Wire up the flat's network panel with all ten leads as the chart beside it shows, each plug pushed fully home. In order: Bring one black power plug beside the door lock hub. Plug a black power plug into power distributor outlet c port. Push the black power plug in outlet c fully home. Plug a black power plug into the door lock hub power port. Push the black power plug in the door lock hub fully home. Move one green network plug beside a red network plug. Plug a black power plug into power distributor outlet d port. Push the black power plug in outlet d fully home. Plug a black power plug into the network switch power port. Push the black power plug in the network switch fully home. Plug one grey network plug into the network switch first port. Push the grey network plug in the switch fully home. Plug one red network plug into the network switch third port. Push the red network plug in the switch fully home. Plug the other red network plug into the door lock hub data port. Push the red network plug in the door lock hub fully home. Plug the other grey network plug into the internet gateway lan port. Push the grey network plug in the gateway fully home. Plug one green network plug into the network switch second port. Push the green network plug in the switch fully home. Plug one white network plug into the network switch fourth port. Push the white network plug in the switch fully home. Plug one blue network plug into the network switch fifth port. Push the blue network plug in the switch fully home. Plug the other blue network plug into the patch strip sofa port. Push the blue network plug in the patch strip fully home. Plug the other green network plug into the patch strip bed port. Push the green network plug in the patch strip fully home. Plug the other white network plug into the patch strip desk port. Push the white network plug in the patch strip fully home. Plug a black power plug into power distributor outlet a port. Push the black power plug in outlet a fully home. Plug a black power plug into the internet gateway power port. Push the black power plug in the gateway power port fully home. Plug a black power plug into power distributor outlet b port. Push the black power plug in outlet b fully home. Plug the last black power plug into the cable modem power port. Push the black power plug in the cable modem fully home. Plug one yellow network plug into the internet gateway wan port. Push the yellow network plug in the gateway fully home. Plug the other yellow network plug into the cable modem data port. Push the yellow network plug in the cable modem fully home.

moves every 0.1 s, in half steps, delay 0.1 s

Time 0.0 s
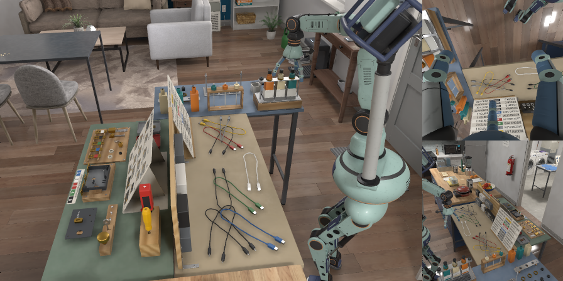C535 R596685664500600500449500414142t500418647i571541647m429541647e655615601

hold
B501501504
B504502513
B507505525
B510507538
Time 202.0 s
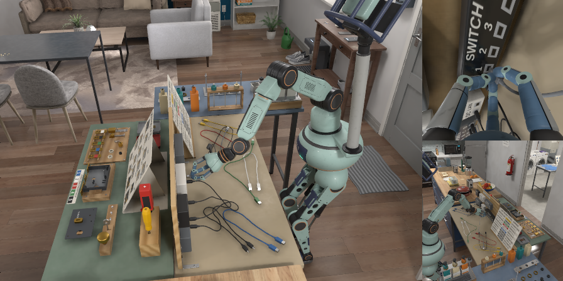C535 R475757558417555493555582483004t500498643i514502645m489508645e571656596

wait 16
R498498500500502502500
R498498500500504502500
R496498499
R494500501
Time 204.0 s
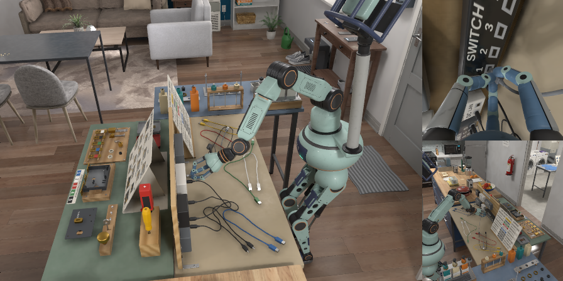C535 R474756558416554494554582483004t500498643i514502645m489508645e571656596

R494500501
R494500499
hold
hold
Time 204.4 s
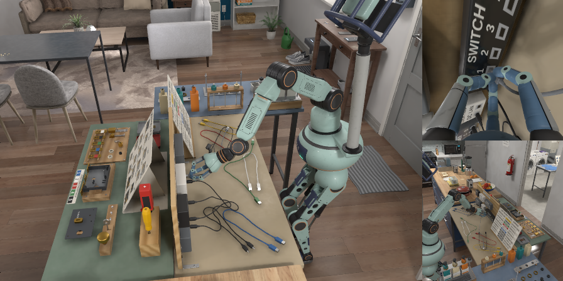C535 R473756558416554494554582482003t500498642i514502645m489508645e570656596

hold
hold
R498500500
hold
hold
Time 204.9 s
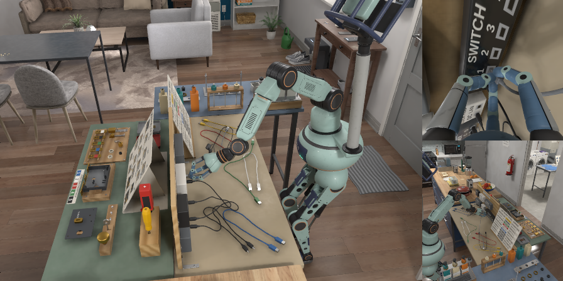C535 R473756558416554494554582482003t500498642i514502645m489508645e570657596

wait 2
R494500499
R492500499
R490502498
R488502498
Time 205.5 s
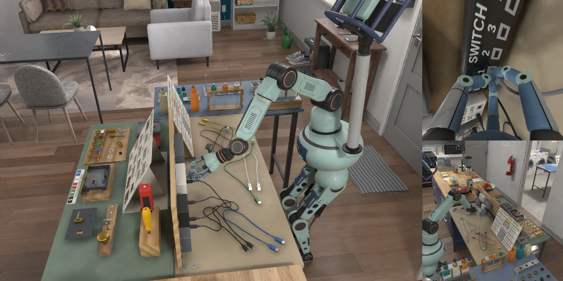C535 R472756557416554494554582482003t500499642i514502645m489508645e570657596

R488504500
R488504500
R486504498
hold
Ri481496490m514488490
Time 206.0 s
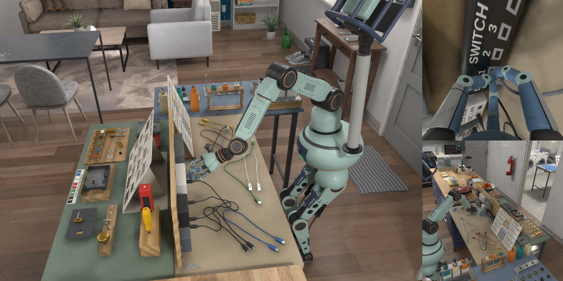C535 R472756557416554494555582483003t500499642i514502645m490509645e570657596

hold
hold
R486504500
hold
hold
Ri481497491m514487491
hold
hold
hold
hold
Ri480497490m513486491
hold
Rt500504498
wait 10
R492502499t501503498i485495492m511490493
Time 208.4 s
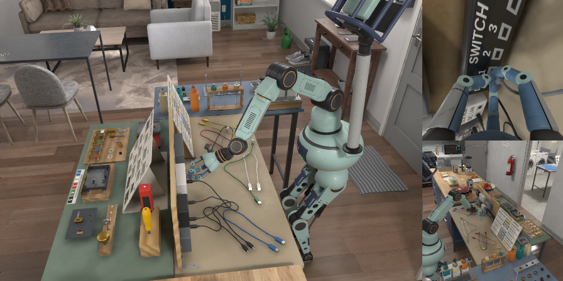C535 R472756557416555493555582483003t500499642i514502645m489508645e570657596

R496502499500502500500t500501499i493499497m504495497
R496500499500500500500t500499500i501501500m499501500
R498500500t500497500i502502500m497502500
R511500504500494502500t500496500i502502500
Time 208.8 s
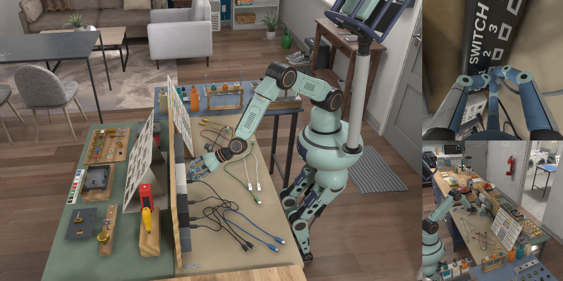C535 R472756557417555493555582483006t500498642i516502646m489510645e570657597

R525500506499486504500m497501500
R533498510499482504500
R531498509500484502500m502499500
R519500505500490502500t500495501i499501500m502498500
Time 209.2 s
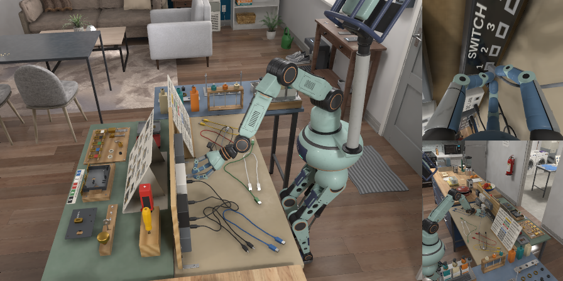C535 R478755559417553483555583489011t500494642i517504646m486510645e571652600

R506500501t500492503i498502501m500498501
Rt500492503i498503501
Rt500494503i498503501m498499501
hold
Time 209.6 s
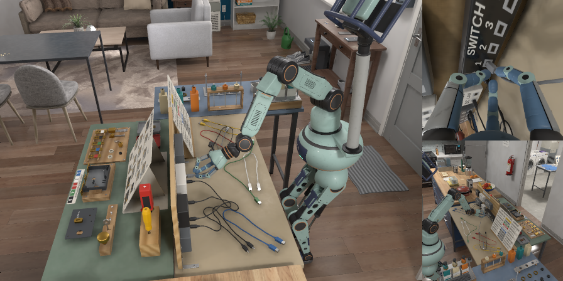C535 R479755559417552482554583490015t500487645i516506646m487509646e572652600

Rt500498501
Rt500498500i500501500
Rt500499500
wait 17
R497500504t500504500i495498500m504498500
R495502505
R495504503t500504500i495497500m504498500
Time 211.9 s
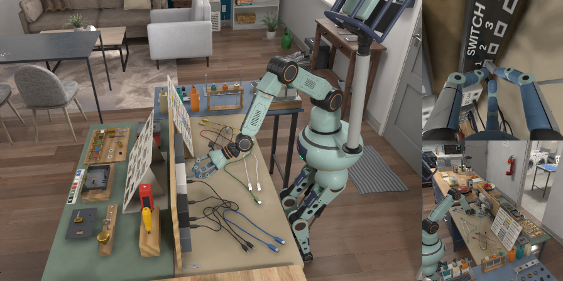C535 R479755559417552482554583490014t500485646i513508647m487507647e571652600

R496504501t500504500i495497499m504498500
R496504499t500504500i495497500m504498500
R496504499t500504500i495497500m504497500
R494502497t500504500i495497500m505497500
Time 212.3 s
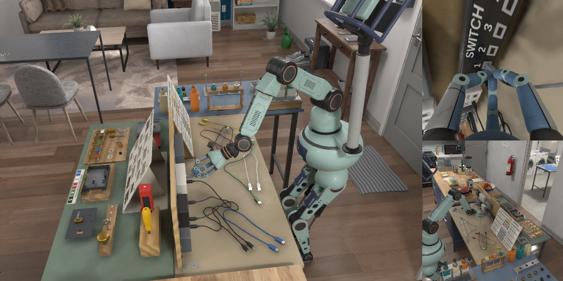C535 R478756559417552482554583490004t500490646i508505647m491505647e571653600

R490498496t500504500i499500499m501500499
R487496496t500505500
R481494495t500505500m500499499
R479494494t500505500
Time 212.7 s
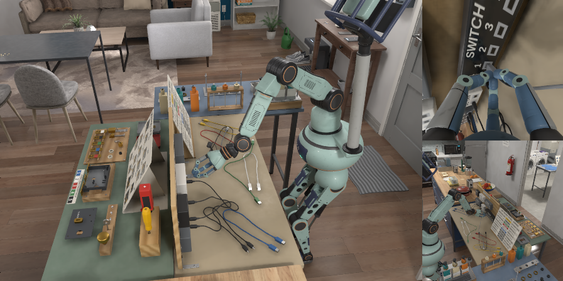C535 R477756559417552482555583490002t500494647i509506648m492507647e571653600

R478494496t500504497i493494496m505493496
R478496498t500505497i491492495m508492495
R480498499t500504497
R484496499t500501499i493494497m505494497
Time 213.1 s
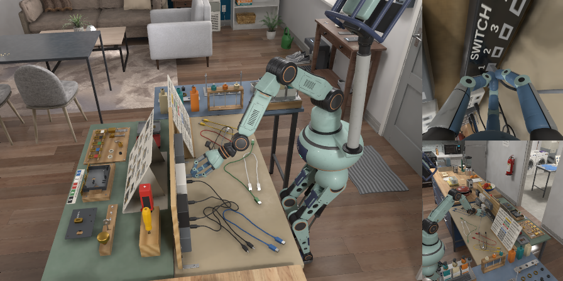C535 R475755558417553482555583490002t500497646i510507648m491508647e570653601

R484496499
hold
Rt500503498i491491495m509491495
hold
hold
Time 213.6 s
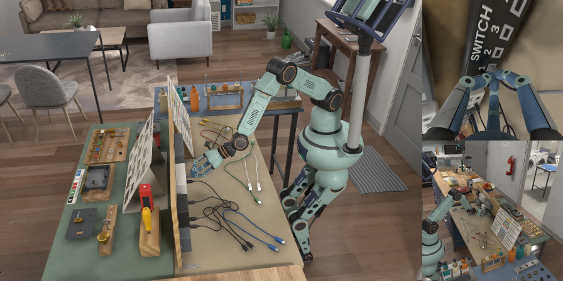C535 R475755559417553482555583490003t500498645i509509648m491509648e570653601

R494500499500500502500t500501500i494493496m506493497
R502502500500500500500t500501500
R506502501t500496500i497496497m503495497
R510500502t500490501i503500499m497499499
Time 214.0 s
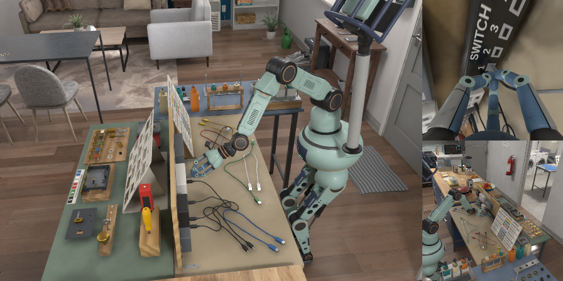C535 R476755559418554482556582490001t500497646i508506647m491507648e571653601

R510496502t500486501i507503500m493502499
R510494502t500488501i507504500
R512490502
R515488505502498498500
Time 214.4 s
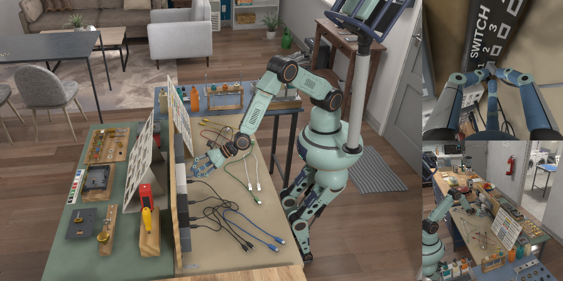C535 R478754559417553482555583490017t500483647i514508646m486508646e572651601

R525482508509492495500
R530474513515486494500t500497500i503502500m497502500
R533472520526474490500
R532474526537462486500
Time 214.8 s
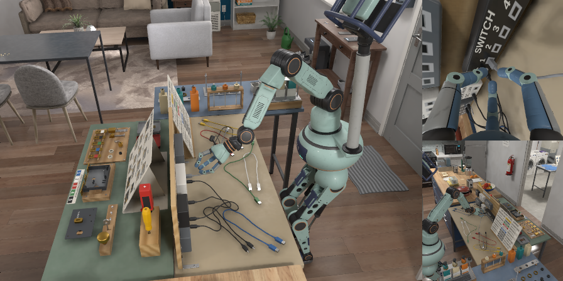C535 R485749562422559479559580507024t500480647i517510646m483510646e577643606

R531476530538454482500
R527480533530454479500
R521486542518462467500
R519490546507468457500
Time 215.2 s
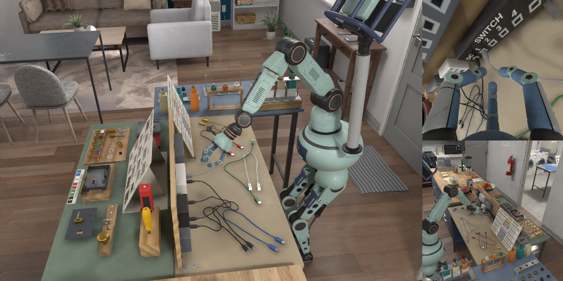C535 R491745568438574472562567541027t500479647i518511646m482511646e581636613

R515492545510460467500
R513494543514448480500
R511498542516442489500
R511500544515440493500
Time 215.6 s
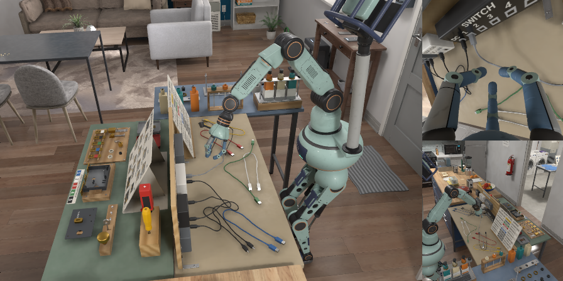C535 R495744577466587464556549566027t500479647i518511646m482511646e580634621

R510500546511438494500
R508500546507438495500
R508502548505438497500
R510502548501440496500
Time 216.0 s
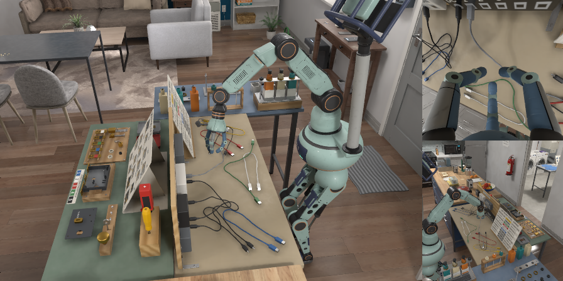C535 R498744588490591460515542590027t500479647i518511646m482511646e575637628

R513502553496438497500
R515504557492438497500
R515506566489438496500
R516508574487442496500
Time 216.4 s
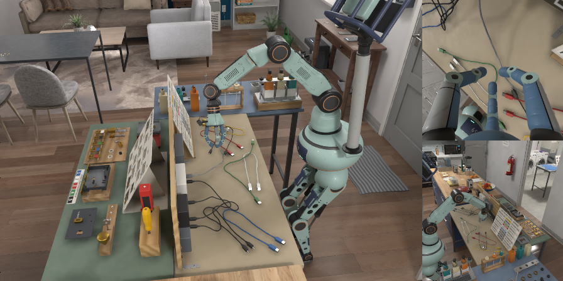C535 R502745599509589456479545587027t500479647i518511646m482511646e570641632

R523514591481444495500
R527524602477450492500
R529538600477466490500
R529550582484484487500
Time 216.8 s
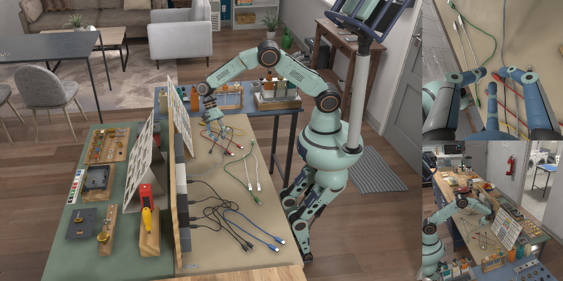C535 R509750622533579449450561562027t500479647i518511646m482511646e560653646

R524556551490494486500
R518556523496498487500
R511546504499500492500
R507530497499500494500
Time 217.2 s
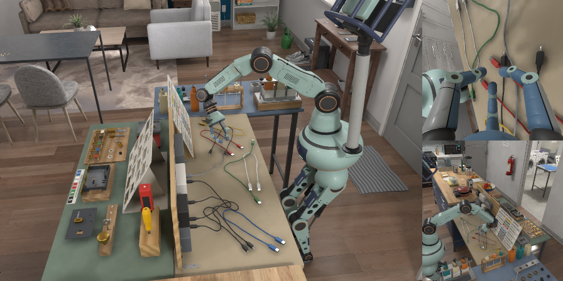C535 R513760629541574446454568557027t500479647i518511646m482511646e556660650

R505516497
hold
hold
R508500487509500508500
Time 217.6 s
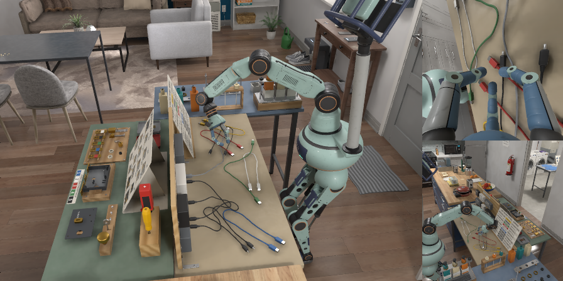C535 R514763629542573446455569557027t500479647i518511646m482511646e554664651

R517504474518500515500
R524506466525500519500
R527512462529500521500
R524518466527500521500
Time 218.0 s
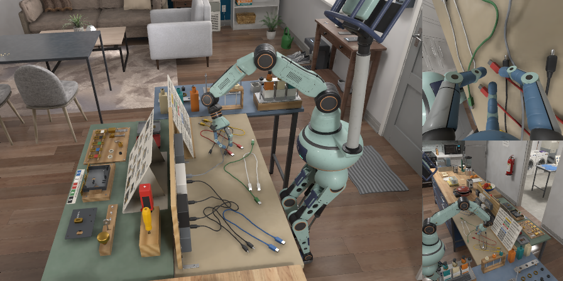C535 R517764623534584457448555566027t500479647i518511646m482511646e559655645

R521522471525500521500
R514522480521500518500
R508520489518498513500
R503518494512498510500
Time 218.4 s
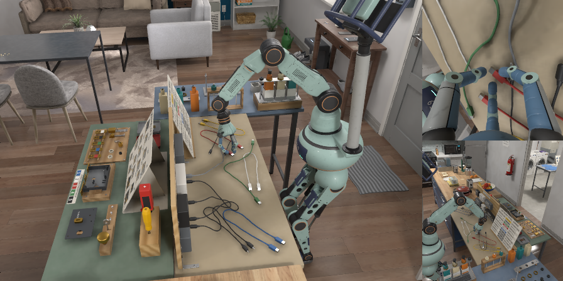C535 R521770618521594474441533574027t500479647i518511646m482511646e566646636

R500512498509500508500
R502508500
R504506501
R506504503i503503502
